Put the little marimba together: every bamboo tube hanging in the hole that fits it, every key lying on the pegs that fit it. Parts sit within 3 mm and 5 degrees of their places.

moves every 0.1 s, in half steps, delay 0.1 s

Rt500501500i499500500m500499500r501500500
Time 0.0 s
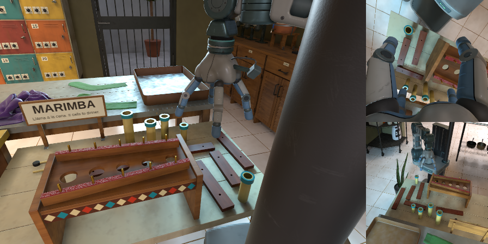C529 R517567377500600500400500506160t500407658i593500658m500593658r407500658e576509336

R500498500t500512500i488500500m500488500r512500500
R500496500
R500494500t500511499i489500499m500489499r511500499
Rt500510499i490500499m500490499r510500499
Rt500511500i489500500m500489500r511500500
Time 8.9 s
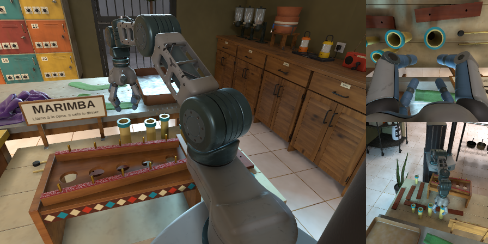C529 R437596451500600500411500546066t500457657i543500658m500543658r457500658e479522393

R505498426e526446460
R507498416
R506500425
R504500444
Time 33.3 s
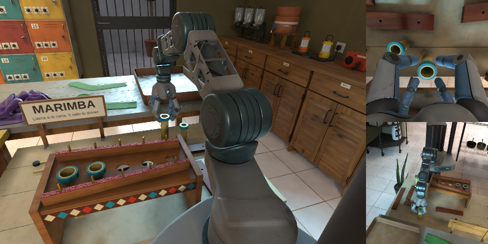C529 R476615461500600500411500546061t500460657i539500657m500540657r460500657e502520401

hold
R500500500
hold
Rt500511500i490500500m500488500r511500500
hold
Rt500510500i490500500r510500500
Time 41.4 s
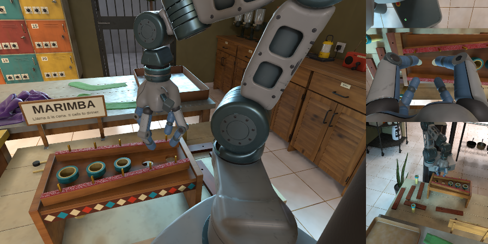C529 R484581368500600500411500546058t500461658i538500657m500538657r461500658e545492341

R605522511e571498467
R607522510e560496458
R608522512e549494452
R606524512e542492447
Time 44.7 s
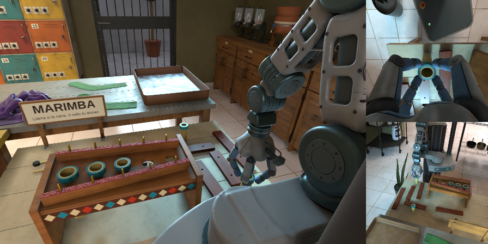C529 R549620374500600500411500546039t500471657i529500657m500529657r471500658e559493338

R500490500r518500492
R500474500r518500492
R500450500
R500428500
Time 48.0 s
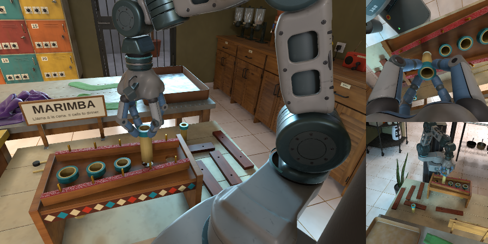C529 R471576370500600500432500573037t500472657i528500657m500528657r472500657e536493344

R499522498501484502500
R500516500500470500500
R500512500500462500500
R500516500500462500500t500510496i482501492r518501492
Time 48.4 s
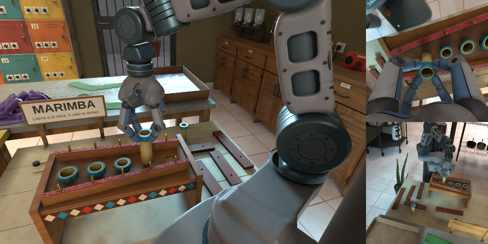C529 R471579370500600500425499566037t500472657i528500657m500528657r472500657e535493344

R502528499500470500500
R500546500500478500500
R498566501i482501492r518501492
R500578500500496500500i482501492r518501492
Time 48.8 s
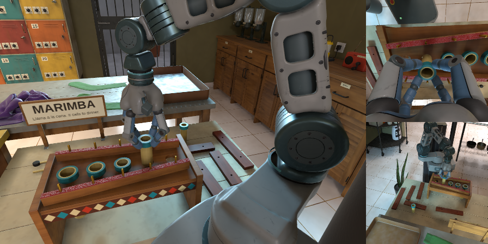C529 R471586370500600500412500547037t500472657i528500657m500528657r472500657e534494345

R502568499i482501492r518501492
R502548499i482501492r518501492
R500526500i482501492r518501492e493510499
R500514500i482501492r518501492
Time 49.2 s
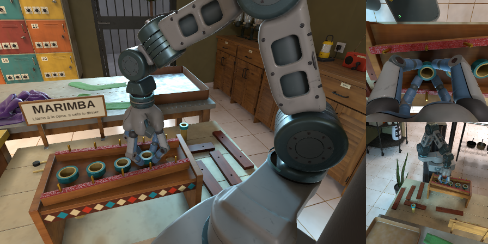C529 R471599370500600500411500546037t500472657i528500657m500528657r472500657e528496347

Ri482501492r518501492
Ri482501492r518501492
Ri482501492r518501492
Ri482501492r518501492
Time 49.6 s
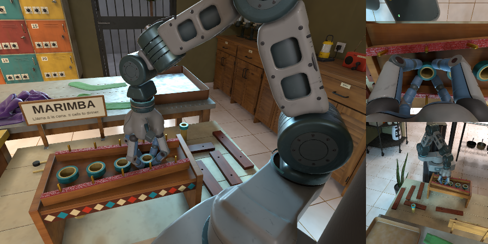C529 R471601370500600500411500546037t500472657i528500657m500528657r472500657e528497347

Ri482502492r518502492
Rt500505498i491501496m500492497r509501496
Rt500499500i501500500m500499500r501500500
Rt500498500i502500500m500502500r498500500
Rt500496500i504500500m500504500r496500500
Rt500493500i507500500m500507500r493500500
Rm500507500r493500500
Rm500504500r495500500
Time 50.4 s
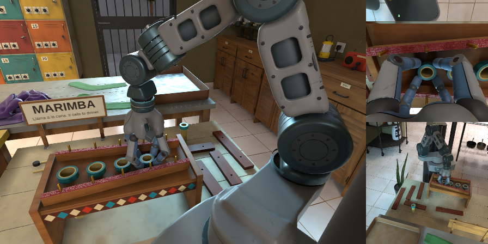C529 R471601370500600500411500546046t500467657i532500657m500532657r468500657e528497347

Rm500502500
R500488500
R500468500
R501440502
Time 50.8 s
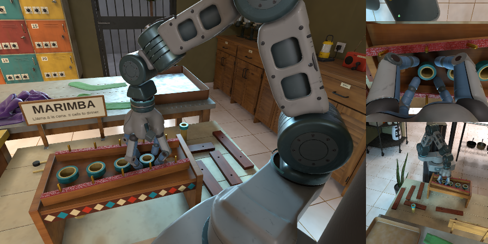C529 R471600370500600500411500546054t500463657i537500657m500537657r463500657e528497346

R502418505
R507414525
R514426553
R523456577
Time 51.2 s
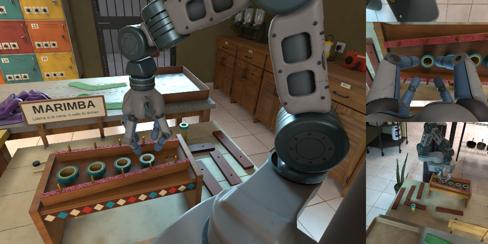C529 R472585372499600500411499546054t500463657i537500657m500537657r463500657e534494345

R528490593
R530516598
R531530600
R531532600e486526543
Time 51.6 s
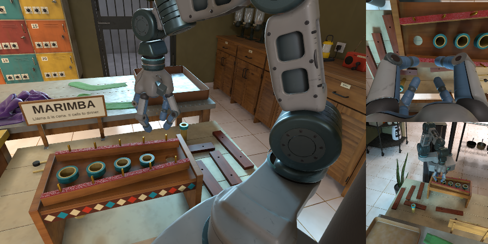C529 R477581390500600500411500546054t500463657i537500657m500537657r463500657e534495351

R531532600
R530532598
R528534599
R528534599
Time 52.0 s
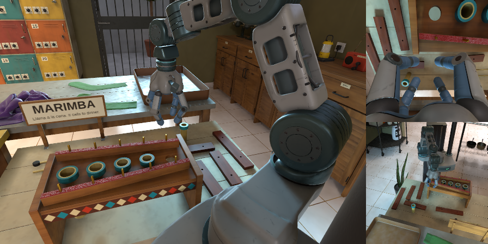C529 R484588410500600499411500546054t500463657i537500657m500537657r463500657e531500361

R530532598
R531532600
R530534598
R530536598
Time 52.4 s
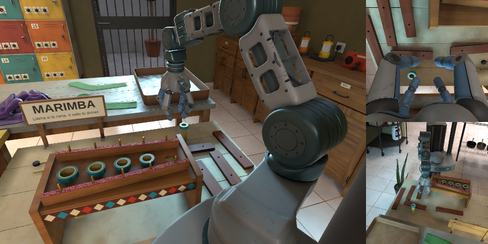C529 R490594431500600499411500546054t500463657i537500657m500537657r463500657e529507375

R527538597e490554568
R525544587e492558562
R521554572
R513556549
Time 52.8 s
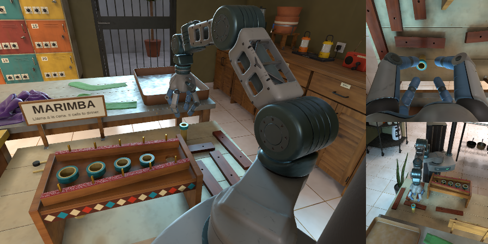C529 R496602450500600499411500546054t500463657i537500657m500537657r463500657e527517389

R504552524502500499500
R501536506
R498516501
hold
